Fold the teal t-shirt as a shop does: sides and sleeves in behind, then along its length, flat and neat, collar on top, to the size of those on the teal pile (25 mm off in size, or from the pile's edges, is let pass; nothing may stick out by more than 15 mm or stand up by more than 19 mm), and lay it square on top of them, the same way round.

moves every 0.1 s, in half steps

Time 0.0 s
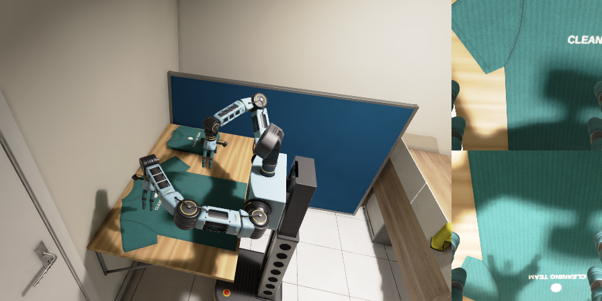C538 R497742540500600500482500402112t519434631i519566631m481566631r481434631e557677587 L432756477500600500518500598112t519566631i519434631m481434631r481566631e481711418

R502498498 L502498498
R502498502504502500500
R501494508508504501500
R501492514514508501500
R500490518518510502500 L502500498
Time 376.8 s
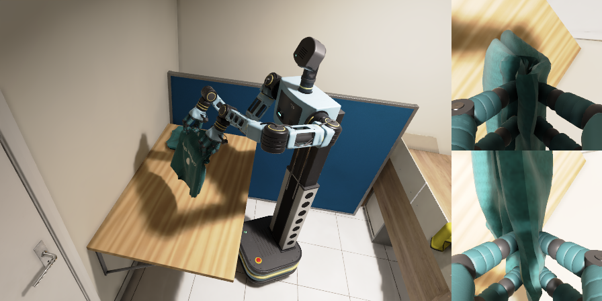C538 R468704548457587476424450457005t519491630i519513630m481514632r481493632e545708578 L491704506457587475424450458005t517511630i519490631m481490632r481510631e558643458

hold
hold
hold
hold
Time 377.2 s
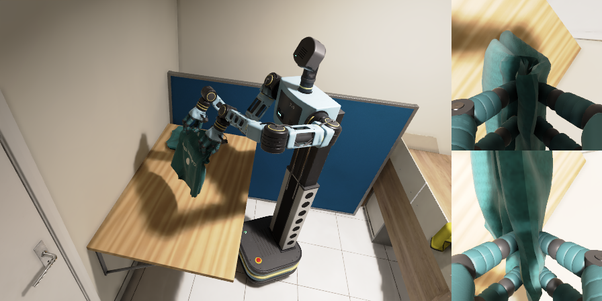C538 R467704548457587475424450457005t519491630i519513630m481514632r481493632e545708578 L491704507457587475424450458005t517511630i519490631m481490632r481510631e558643458

hold
hold
hold
hold
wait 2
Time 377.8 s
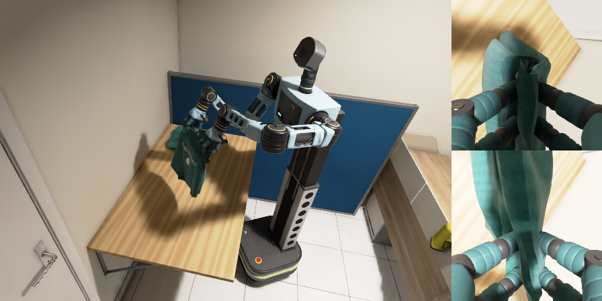C538 R467704548457587475424450457005t519491630i519513630m481514632r481493632e545708578 L491704506457587475424450458005t517511630i519490631m481490632r481510631e558643458

Re493500513
Re476500552
Re458496593
Re446486620
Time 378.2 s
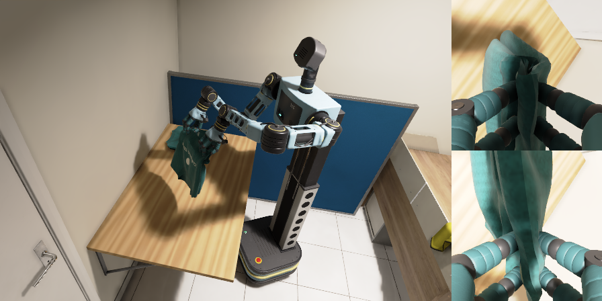C538 R467704548456587476424450457005t519491630i519513630m481514632r481493632e542708585 L491704506457587475424450458005t517511630i519490631m481490632r481510631e558643458

Re441470629
Re441454629
Re443438624
R504498500e446424616
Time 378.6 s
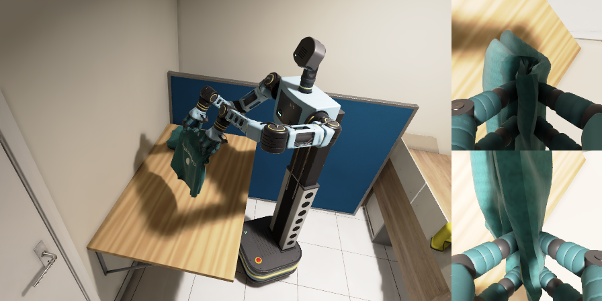C538 R467704548456587476425450457005t519491630i519513630m481514632r481493632e532702606 L491704507457587475424450458005t517511630i519490631m481490632r481510631e558643458

Re451410606
Re456400595
Re461394581
R504500502e468392568
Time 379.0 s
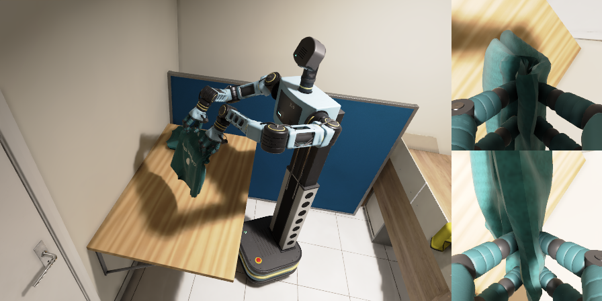C538 R467704547456587476425450457005t519491630i519513630m481514632r481493632e524686623 L491704507457587475424450458005t517511630i519490631m481490632r481510631e558643458

Re473392554
R504498502e479394540
Re483396531
Re486400519
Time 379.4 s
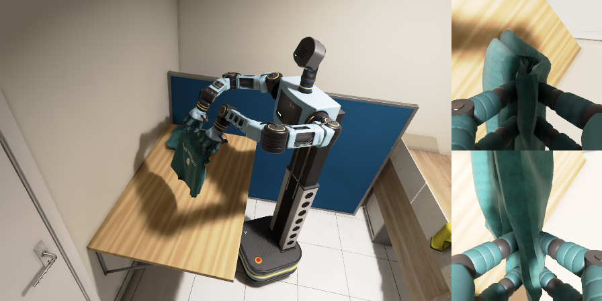C538 R467704548456587476425450457005t519491630i519513630m481514632r481493632e520668631 L491704507457587475424450458005t517511630i519490631m481490632r481510631e558643458

Re491404513
Re494412505 Le500502500
R502496502
hold
